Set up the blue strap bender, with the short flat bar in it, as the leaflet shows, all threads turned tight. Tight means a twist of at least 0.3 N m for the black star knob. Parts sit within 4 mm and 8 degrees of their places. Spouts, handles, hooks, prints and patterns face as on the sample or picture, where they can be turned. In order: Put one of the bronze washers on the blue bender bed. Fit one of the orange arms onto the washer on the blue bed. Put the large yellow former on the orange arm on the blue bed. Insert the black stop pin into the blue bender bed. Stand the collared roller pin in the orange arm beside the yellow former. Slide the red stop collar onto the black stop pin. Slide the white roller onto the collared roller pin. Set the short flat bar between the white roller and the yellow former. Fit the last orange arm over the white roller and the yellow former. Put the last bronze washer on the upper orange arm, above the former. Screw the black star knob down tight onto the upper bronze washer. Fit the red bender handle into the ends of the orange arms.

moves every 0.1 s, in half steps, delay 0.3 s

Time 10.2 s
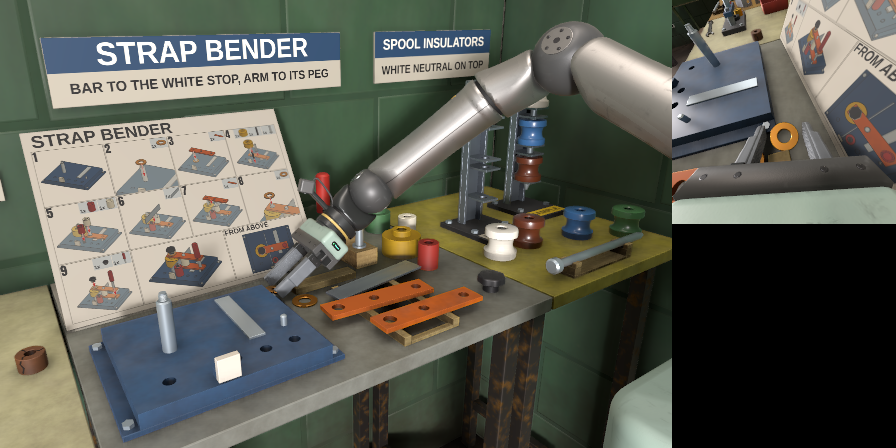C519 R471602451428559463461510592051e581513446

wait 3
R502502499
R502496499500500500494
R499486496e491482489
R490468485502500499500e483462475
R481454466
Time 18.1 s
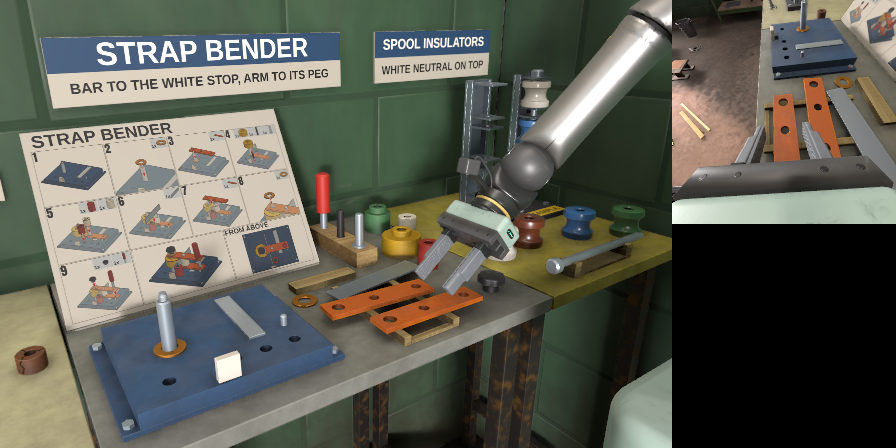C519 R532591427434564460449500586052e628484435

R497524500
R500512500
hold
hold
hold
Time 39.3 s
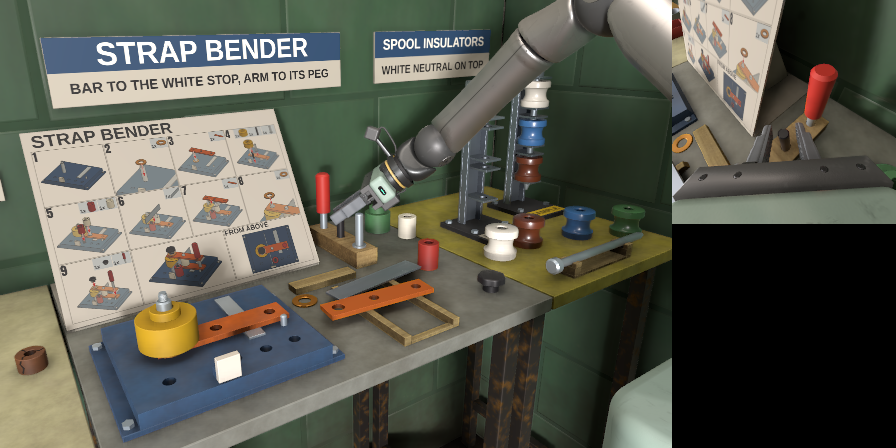C519 R497587496421560511513500599032e591494439

R500500500500500500478
hold
hold
hold
R500498500
R500486500500500500496
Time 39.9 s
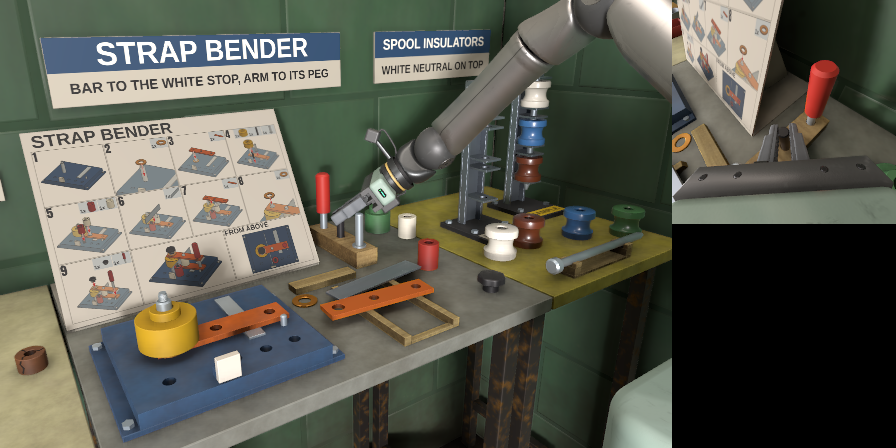C519 R497588496421560511513500599014e591494440

R500470500
R500454500
R498448494
R490452467500498500500
R478460433500494500500
R468472411500492500500
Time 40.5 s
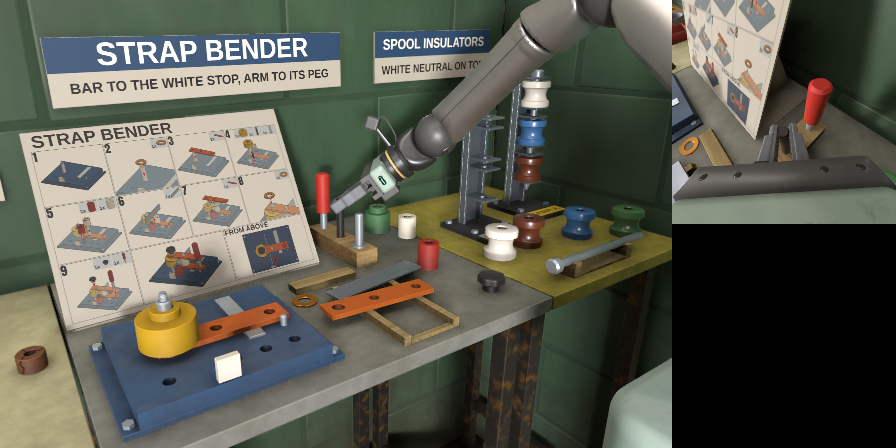C519 R497580496421560511513500599014e591491437

R466484402500490500500
R467492399500490500500
R467494396500490500500
R466496395500490500500e500484480
R464498396499490498500e498488484
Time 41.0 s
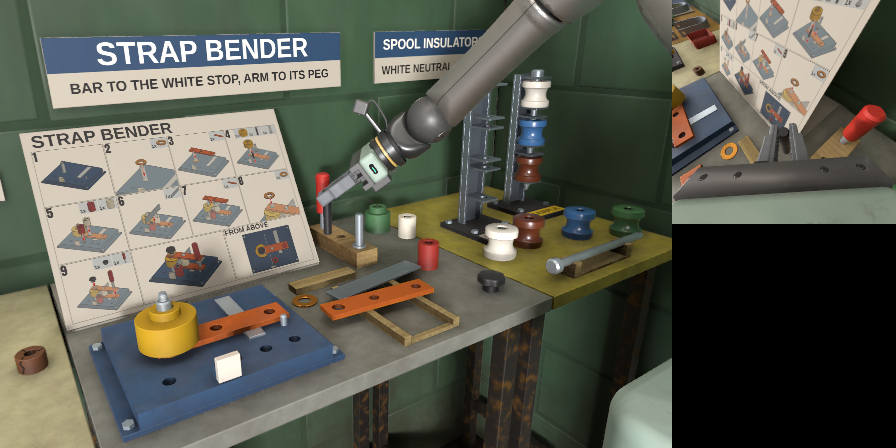C519 R490572475420560506507499600014e591481428

R466498397500488500500e492488483
R467498396500488500500e486490483
R467500396498490501500
R466500397498490501500
R466502397500490500500
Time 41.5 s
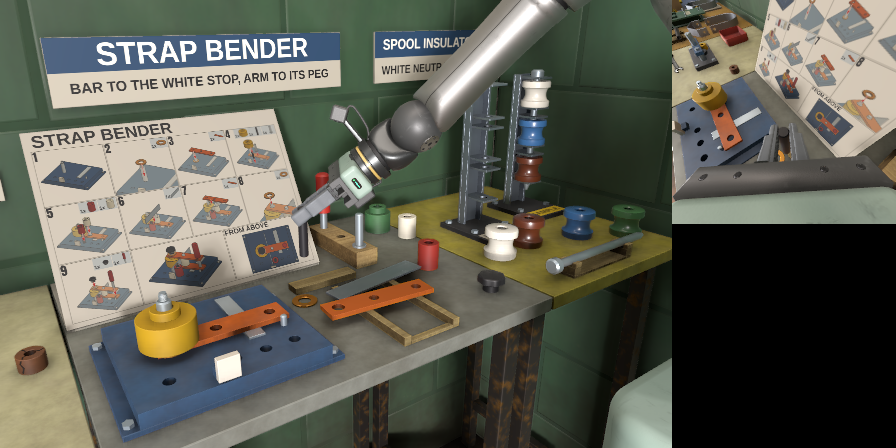C519 R481572447420560498497499600014e590476422

R466502395500490500500
R467504396500490500500
R467506399500490500500
R467512399500490500500e449494441
R469518405500490500500e443496430
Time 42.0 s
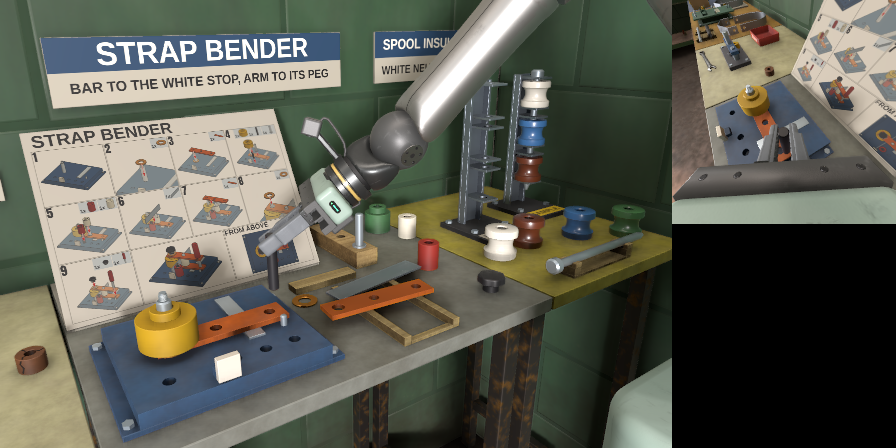C519 R472572418420560490488500599014e583473415

R475522423500492500500e448502444
R483526450500496500500e458506462
R492524476500498500500e472508477
R497516490e482506484
R502508499e490502487
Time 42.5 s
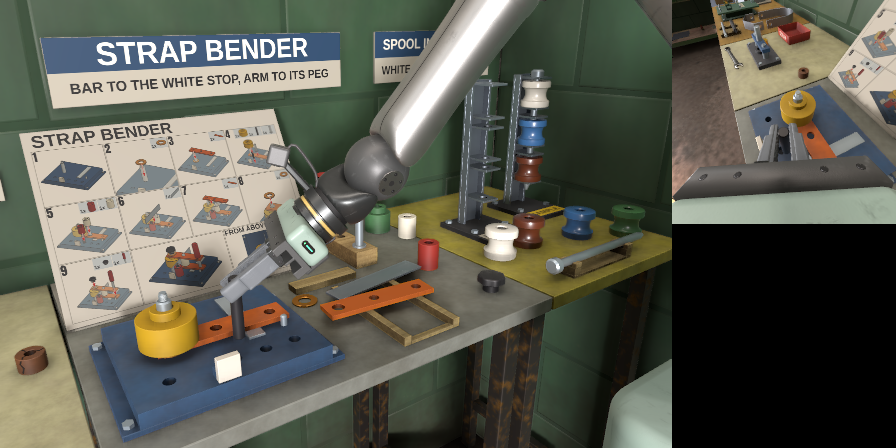C519 R464577394422560484480500598014e569472399

R500504500e493500491
Re496500495
hold
hold
hold
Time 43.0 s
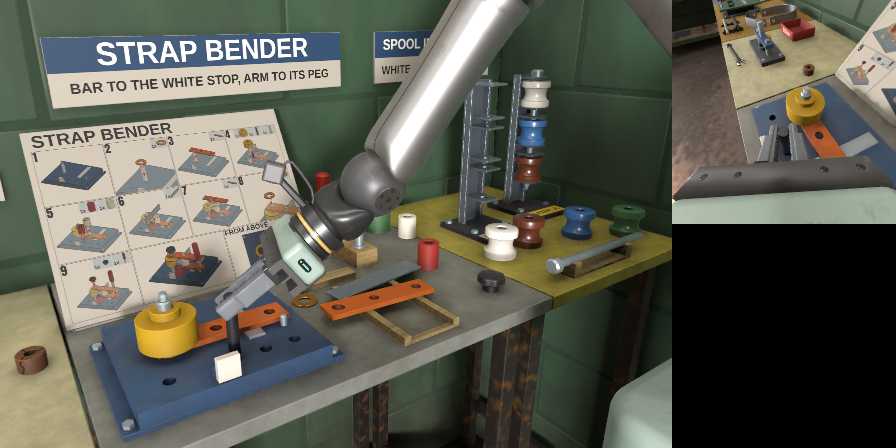C519 R463580392422560483479500598014e564473394

R501502502
R503506500
R503516500
R500522500e482512494
R500526500e479512489
R500524500e480512490
R500516500e488508494
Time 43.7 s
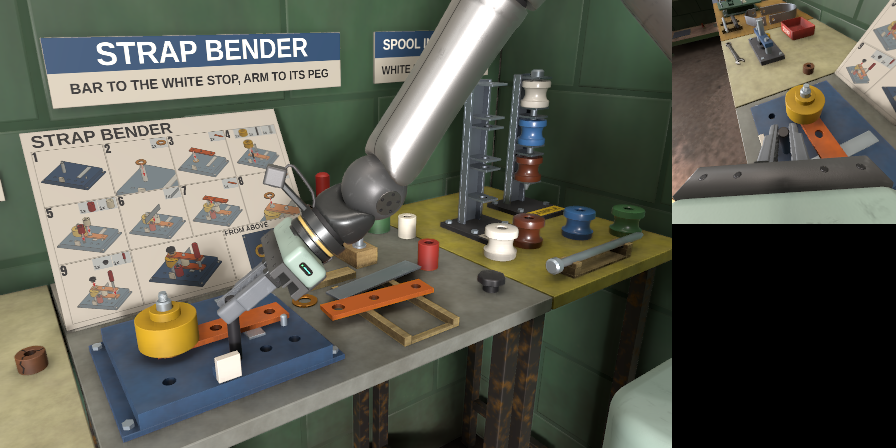C519 R464582392422560483479500598014e563474394

Re496502498
hold
hold
R500500500499500498519
hold
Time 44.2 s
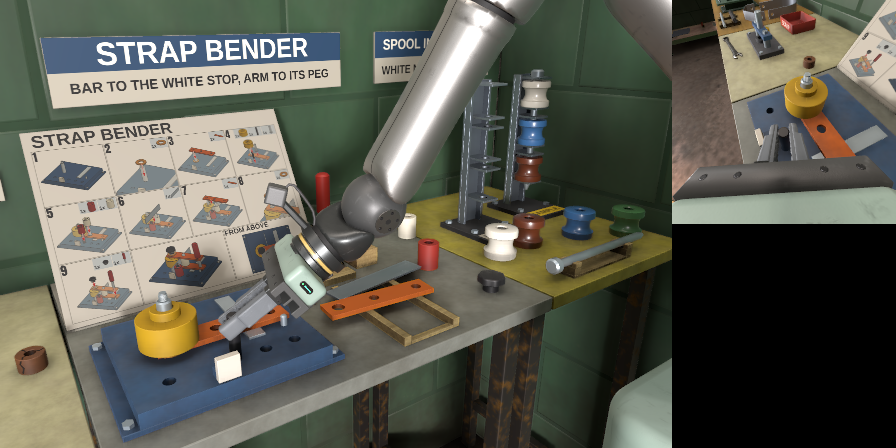C519 R464587392422560483479500598014e559476392

hold
hold
R500498500
R500492500
R503484500
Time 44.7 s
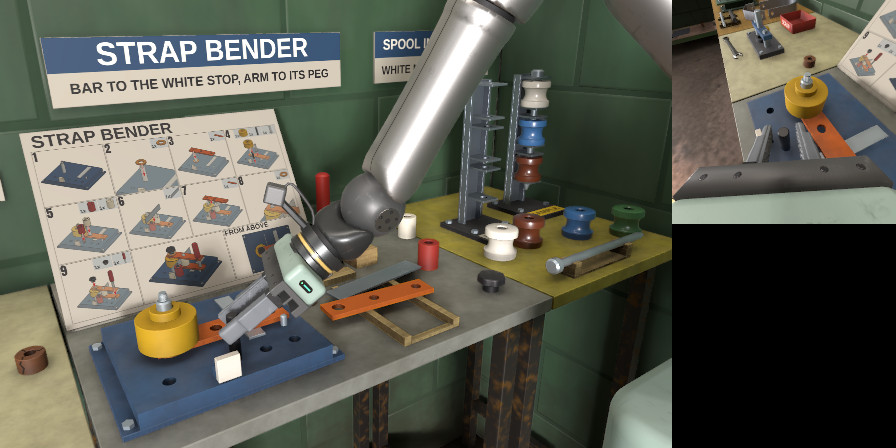C519 R464587392422560483479500598033e559476393

R511462504500502500500
R521438511500506500500
R534420521500512500500
R543412532500516500500
R548416549500518500500
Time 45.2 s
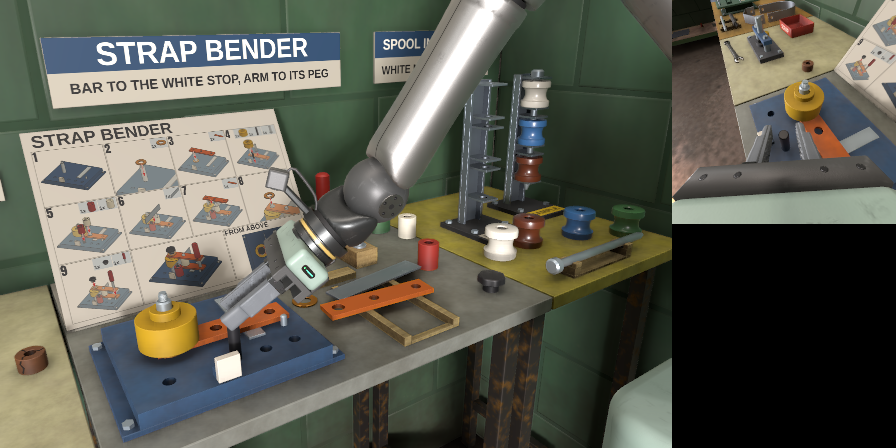C519 R465581393422560484480500598033e563474392

R552428563500518500500
R554448579500516500500
R554466592500516500500
R550484600500518500500
R549498601500518500500
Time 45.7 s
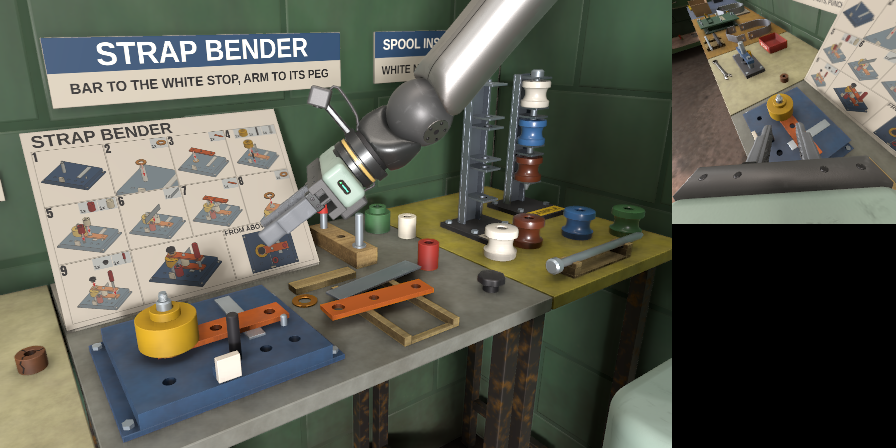C519 R478559406420560496496500600033e583461387

R547510603500518500500
R546518604500518500500
R543524604500516500500
R541526605502516499500
R541528605502518499500
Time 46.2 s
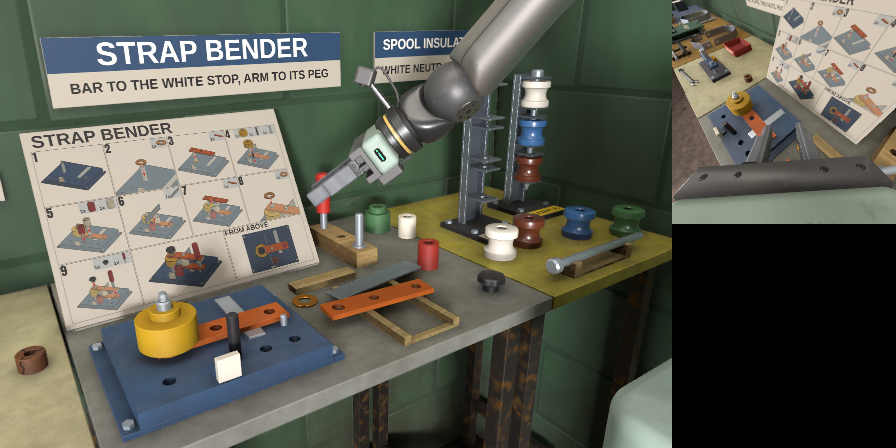C519 R492557433421560510512500599033e591459389

R540530603500518500500
R540530603500518500500
R540530600500518500500
R537530590500516500500
R531528575500512500500
